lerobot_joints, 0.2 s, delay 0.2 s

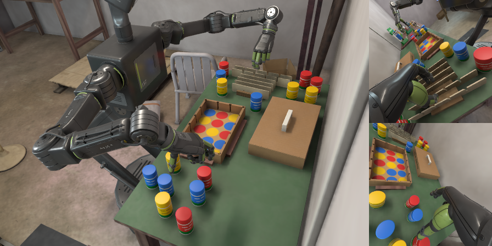R joints 94 77 -73 96 111 -77 -29, 452 -360 182, 0 0 -100, 65 76 0, 96, tips 15 -12 123, 24 105 124, 6 106 125, -10 40 67, -22 39 60. L joints 69 62 -53 74 117 -100 -79, 454 364 99, -1 -7 -100, 9 99 -7, 34, tips 15 -21 124, 24 -68 126, 6 -72 125, -10 -40 66, -22 -39 60. Torso joints 309. Base. Camera 750 -857 821, -39 65 -65, 89 44 -10
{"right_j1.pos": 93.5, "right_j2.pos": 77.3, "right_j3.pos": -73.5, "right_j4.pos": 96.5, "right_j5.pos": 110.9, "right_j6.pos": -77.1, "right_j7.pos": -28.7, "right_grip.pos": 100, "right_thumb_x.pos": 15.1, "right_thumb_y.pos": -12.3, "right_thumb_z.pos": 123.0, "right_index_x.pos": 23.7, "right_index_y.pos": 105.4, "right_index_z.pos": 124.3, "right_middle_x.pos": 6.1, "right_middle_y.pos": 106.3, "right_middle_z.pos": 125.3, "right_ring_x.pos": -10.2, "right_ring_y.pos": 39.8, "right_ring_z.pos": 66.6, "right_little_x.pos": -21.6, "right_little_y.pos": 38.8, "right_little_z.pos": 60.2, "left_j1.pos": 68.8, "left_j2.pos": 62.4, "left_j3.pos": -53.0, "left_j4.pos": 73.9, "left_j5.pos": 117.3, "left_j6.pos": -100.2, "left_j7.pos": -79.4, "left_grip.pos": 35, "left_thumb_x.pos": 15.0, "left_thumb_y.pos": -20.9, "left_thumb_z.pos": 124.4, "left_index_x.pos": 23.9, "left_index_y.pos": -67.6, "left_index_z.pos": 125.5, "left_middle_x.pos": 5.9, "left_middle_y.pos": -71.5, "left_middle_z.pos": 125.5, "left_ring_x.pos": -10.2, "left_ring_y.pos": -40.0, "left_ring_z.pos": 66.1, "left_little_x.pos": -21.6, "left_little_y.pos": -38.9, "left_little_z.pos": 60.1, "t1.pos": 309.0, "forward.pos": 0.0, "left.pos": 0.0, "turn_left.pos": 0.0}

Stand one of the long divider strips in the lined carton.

{"right_j1.pos": 93.5, "right_j2.pos": 77.3, "right_j3.pos": -73.5, "right_j4.pos": 96.5, "right_j5.pos": 111.0, "right_j6.pos": -77.1, "right_j7.pos": -28.7, "right_grip.pos": 100, "right_thumb_x.pos": 14.9, "right_thumb_y.pos": -12.0, "right_thumb_z.pos": 123.1, "right_index_x.pos": 23.1, "right_index_y.pos": 105.6, "right_index_z.pos": 124.3, "right_middle_x.pos": 5.9, "right_middle_y.pos": 106.3, "right_middle_z.pos": 125.3, "right_ring_x.pos": -10.4, "right_ring_y.pos": 39.9, "right_ring_z.pos": 67.0, "right_little_x.pos": -21.4, "right_little_y.pos": 38.8, "right_little_z.pos": 60.0, "left_j1.pos": 66.7, "left_j2.pos": 60.5, "left_j3.pos": -53.4, "left_j4.pos": 71.1, "left_j5.pos": 115.5, "left_j6.pos": -98.4, "left_j7.pos": -82.5, "left_grip.pos": 17, "left_thumb_x.pos": 15.0, "left_thumb_y.pos": -30.3, "left_thumb_z.pos": 124.4, "left_index_x.pos": 23.9, "left_index_y.pos": -60.8, "left_index_z.pos": 125.6, "left_middle_x.pos": 5.9, "left_middle_y.pos": -61.0, "left_middle_z.pos": 125.6, "left_ring_x.pos": -10.3, "left_ring_y.pos": -40.1, "left_ring_z.pos": 66.1, "left_little_x.pos": -21.3, "left_little_y.pos": -38.8, "left_little_z.pos": 59.9, "t1.pos": 309.1, "forward.pos": 0.0, "left.pos": 0.0, "turn_left.pos": 0.0}
